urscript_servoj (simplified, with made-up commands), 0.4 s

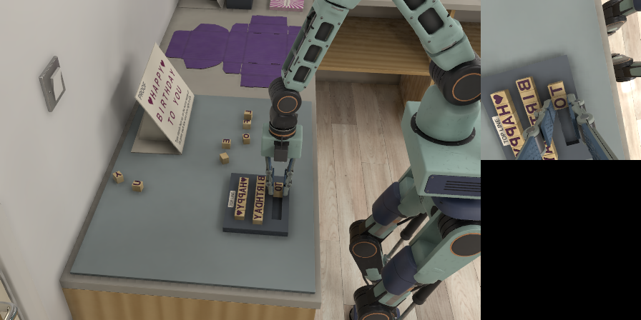R joints -9 35 1 124 -2 21 102, 414 64 857, -1 0 -100, -100 1 1, 23. Torso joints 400. Base. Camera 437 1048 1793, 6 -75 -65, -100 -8 1
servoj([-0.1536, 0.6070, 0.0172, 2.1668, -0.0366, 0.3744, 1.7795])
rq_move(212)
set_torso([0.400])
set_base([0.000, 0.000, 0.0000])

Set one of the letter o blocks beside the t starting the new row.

servoj([-0.1507, 0.6214, 0.0160, 2.1655, -0.0369, 0.3607, 1.7756])
rq_move(229)
